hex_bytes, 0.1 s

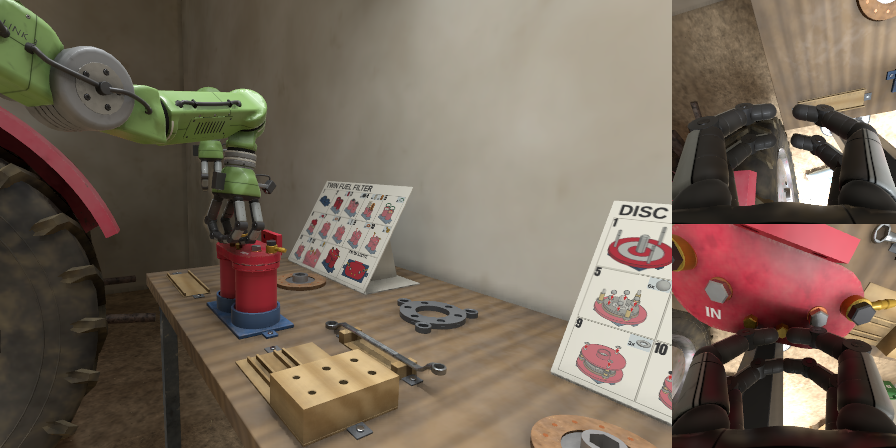R -199 151 756, -9 99 -11, 77 0 -63, 7, tips 19 -13 131, 18 10 131, -18 5 129, -18 -6 129. L -367 77 1182, 0 100 0, 33 0 -94, 15, tips 19 15 131, 18 -16 131, -18 -15 131, -18 16 131. Base. Camera 1109, 0 14 99, 100 -2 0

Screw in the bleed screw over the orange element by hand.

8027CB7FF864801AC0FFF800800800800800800800800800800800800800800800800800800E14800800800800800800800800800800800800800800800
